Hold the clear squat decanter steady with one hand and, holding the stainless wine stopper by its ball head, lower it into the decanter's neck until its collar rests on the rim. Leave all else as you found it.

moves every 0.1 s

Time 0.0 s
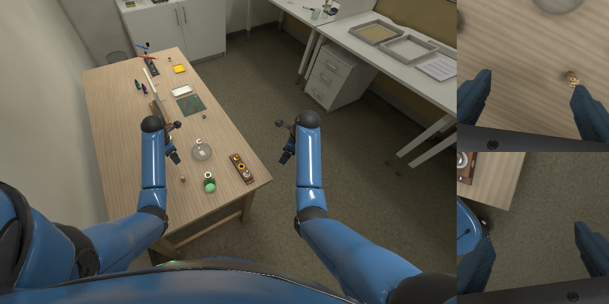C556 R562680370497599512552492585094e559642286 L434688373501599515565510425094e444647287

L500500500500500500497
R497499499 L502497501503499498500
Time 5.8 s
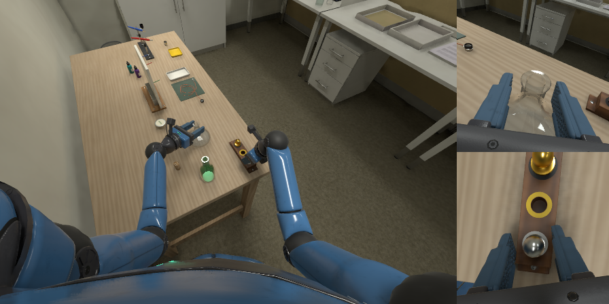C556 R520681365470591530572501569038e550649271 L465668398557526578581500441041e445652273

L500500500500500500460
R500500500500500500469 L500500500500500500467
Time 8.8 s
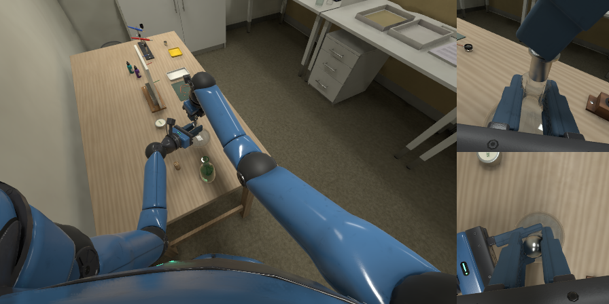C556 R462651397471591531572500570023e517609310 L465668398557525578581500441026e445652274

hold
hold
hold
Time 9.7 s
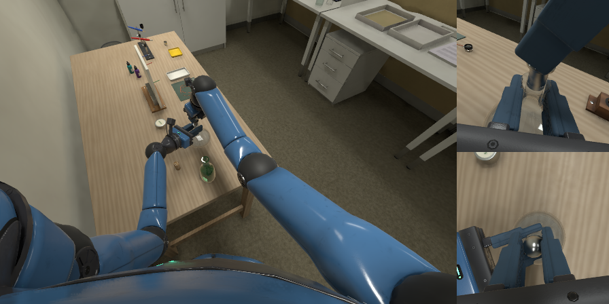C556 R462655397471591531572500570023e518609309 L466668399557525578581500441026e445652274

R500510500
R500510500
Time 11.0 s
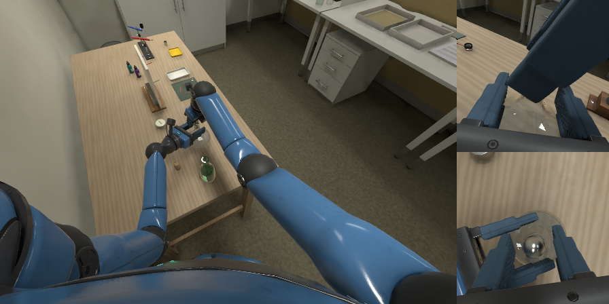C556 R462660397471591531572499569046e518610309 L466669398557526578581500441056e445652273

hold
R502496499 L498498497
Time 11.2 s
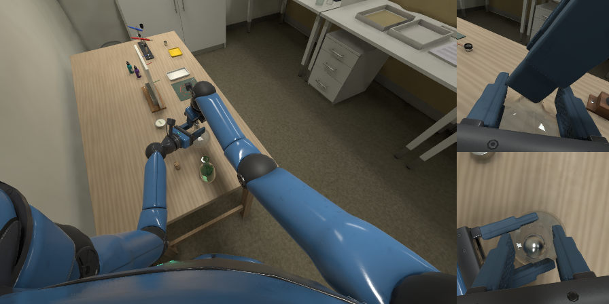C556 R462660397471591531572499569046e518610309 L466668398557525578581500441056e445652274

R503491497 L495497493
R505483494 L491495487
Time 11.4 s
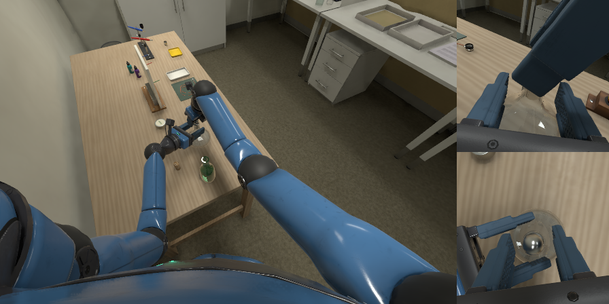C556 R463658396471591531572499569046e518611308 L464668397557525578581500441056e445652272

R508474491 L486492481
R510467489 L483488476
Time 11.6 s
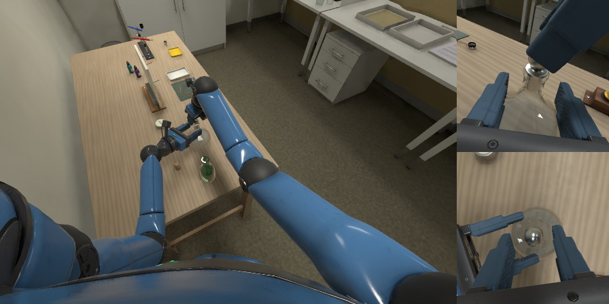C556 R464652395471591531572499570046e519613307 L462666393557526578581500441056e445653268

R509462489 L481484474
R508463491 L482482476
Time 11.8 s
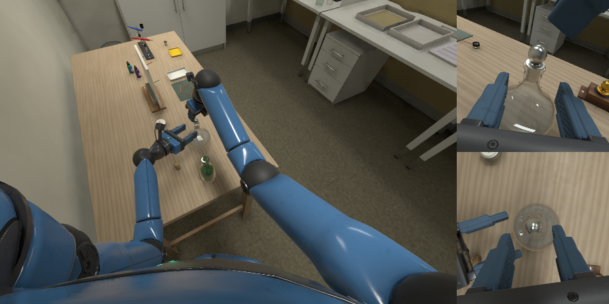C556 R467644392471591531572499569046e520615307 L457663387557525578581500441056e445653264

R507468493 L484483479
R504478495499500500500 L489488486
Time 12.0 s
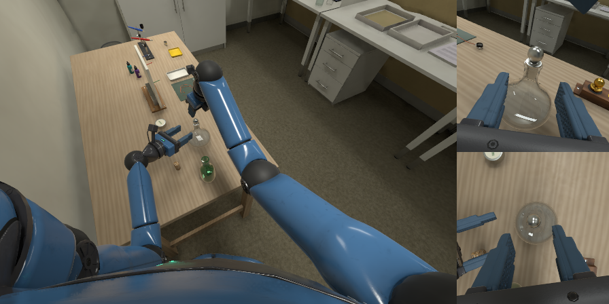C556 R468637391471591531572499569046e520614307 L454659382557525578581500441056e445654261

R502490498 L496494494
hold
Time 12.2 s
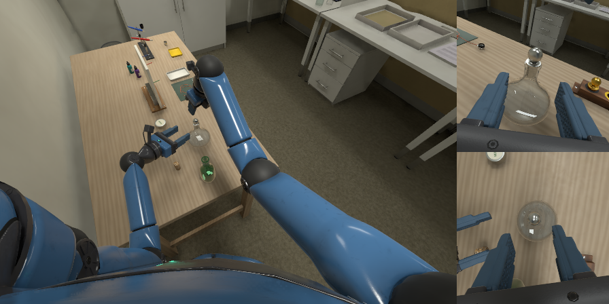C556 R469634390471591531572499569046e520613308 L453657381557525578581500441056e445654260

R500500500
hold
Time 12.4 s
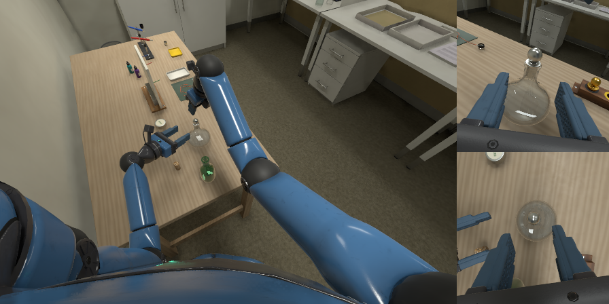C556 R469634390471591530572500569046e520613308 L453658381557525578581500441056e445654260

hold
hold
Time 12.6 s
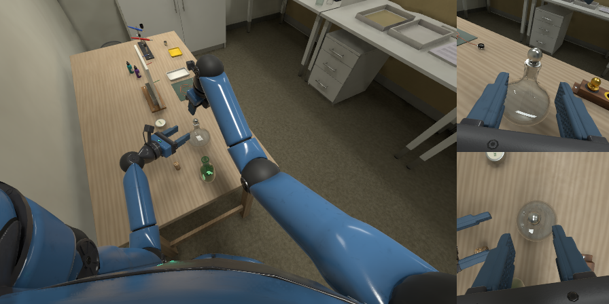C556 R469634390471591530572500569046e520613308 L453658381557525578581500441056e445654260

hold
hold
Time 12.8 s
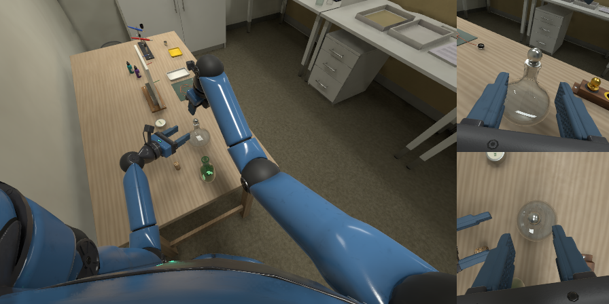C556 R469634390471591530572500569046e520613308 L453658381557525578581500441056e445654260

hold
hold
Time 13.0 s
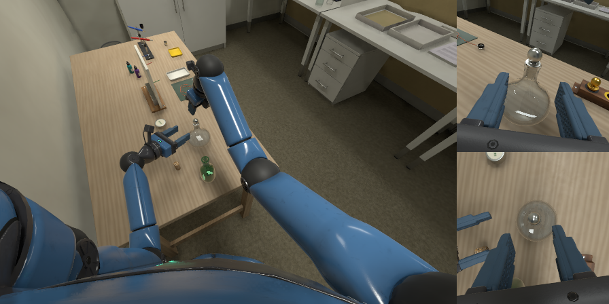C556 R469634390471591530572500569046e520613308 L453658381557525578581500441056e445654260

done
